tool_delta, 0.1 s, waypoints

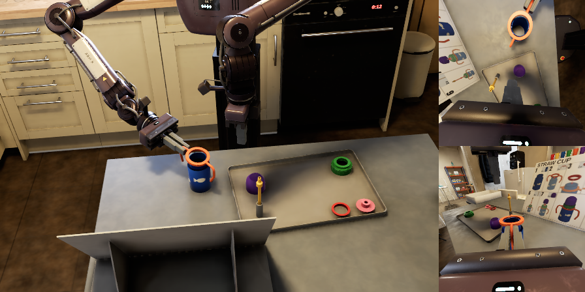R -144 860 1043, 75 18 -63, -65 0 -76, 6. L 15 769 963, 0 100 0, 29 0 96, 0. Base. Camera 974, -3 63 77, 100 5 0

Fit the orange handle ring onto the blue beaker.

R495500498500506500494 L455501524500500480500 B500500500
